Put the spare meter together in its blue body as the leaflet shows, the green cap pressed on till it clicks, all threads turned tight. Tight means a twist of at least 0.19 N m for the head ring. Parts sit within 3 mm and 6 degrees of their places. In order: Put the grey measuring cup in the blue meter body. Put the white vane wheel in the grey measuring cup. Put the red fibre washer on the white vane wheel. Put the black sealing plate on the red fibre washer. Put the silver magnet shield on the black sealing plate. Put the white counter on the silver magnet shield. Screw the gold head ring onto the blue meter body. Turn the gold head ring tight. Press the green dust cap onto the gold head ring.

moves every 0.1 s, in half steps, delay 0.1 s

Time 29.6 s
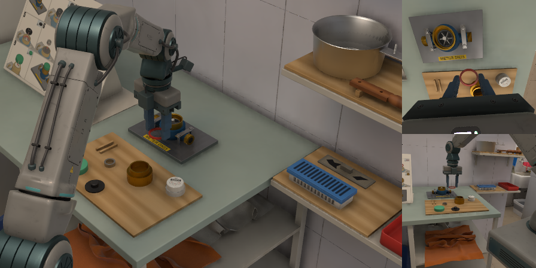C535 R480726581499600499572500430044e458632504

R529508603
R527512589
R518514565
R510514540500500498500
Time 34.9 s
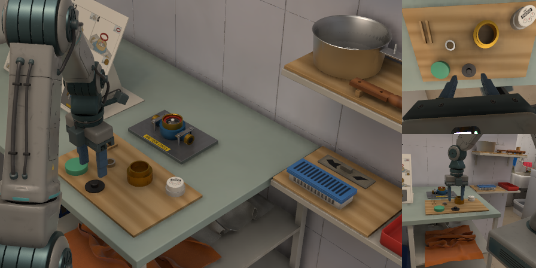C535 R444733547500600500572500430055e442613484

hold
hold
hold
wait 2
R500510500500500500478
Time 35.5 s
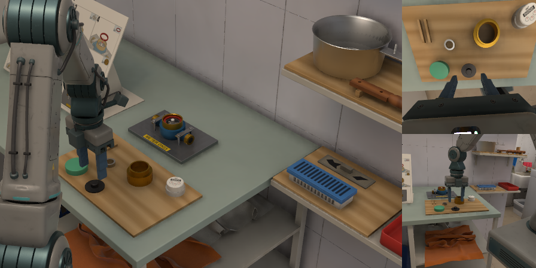C535 R444734547500600500572500430055e442614485

R500520500
R500532500
R500538500
R500534500
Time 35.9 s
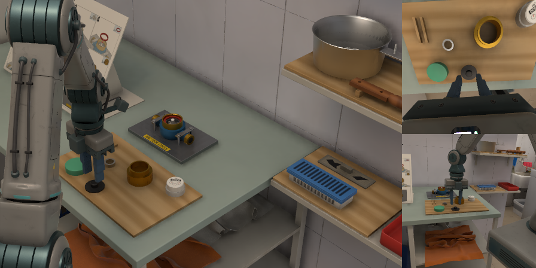C535 R444739547500600500571500430033e442616488

R500526500
R500514500
R500510500
hold
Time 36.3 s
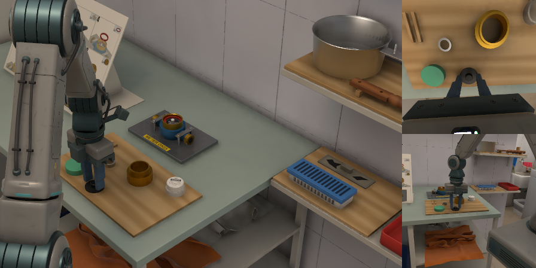C535 R444743547500600500571500430033e442617491

hold
hold
R500498500500500500479
hold
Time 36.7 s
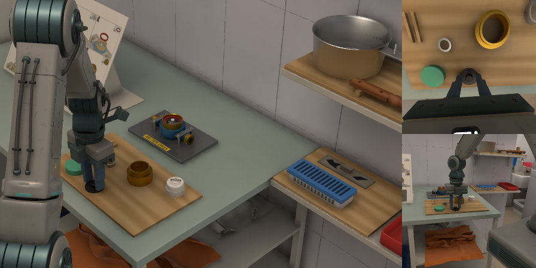C535 R444743547500600500571500430017e442617491

hold
hold
R500500498500500500494
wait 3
R500488500
R500474500
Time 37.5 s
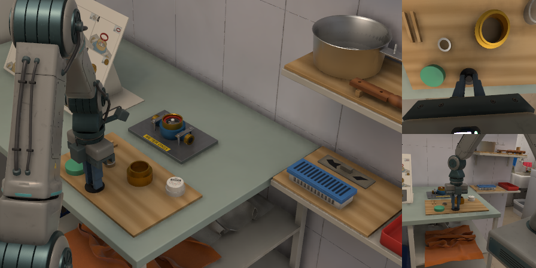C535 R444743547500600500571500430017e442617490

R501454502
R506440508
R522430528
R539432549
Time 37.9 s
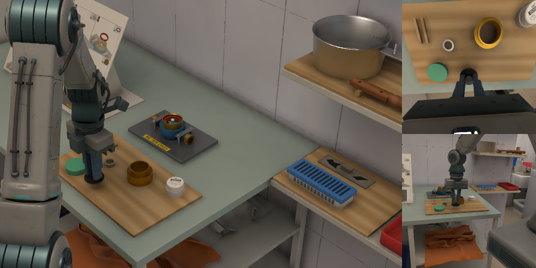C535 R444733548500600500572500430017e442614485

R556452572
R567474585
R573492593
R575500596
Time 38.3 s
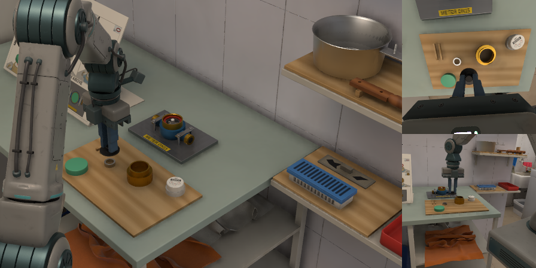C535 R456724563500600500572500430017e447619492

R575502596
R575502596
R575502594
R573504593
